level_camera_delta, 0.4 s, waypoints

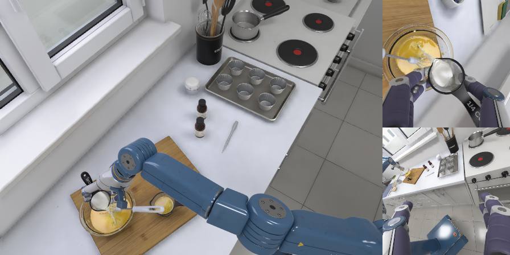R 834 632 694, -81 57 11, 40 42 81, 126, tips 0 -75 146, 12 74 147, -12 74 147. L -271 801 312, -59 80 -13, -76 -60 -25, 42, tips 0 30 145, 12 -30 147, -12 -27 146. Camera 958, -1 82 57, 100 1 0

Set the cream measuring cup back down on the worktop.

R500500500 L497496492509469514486t500489497i500510498m500509498
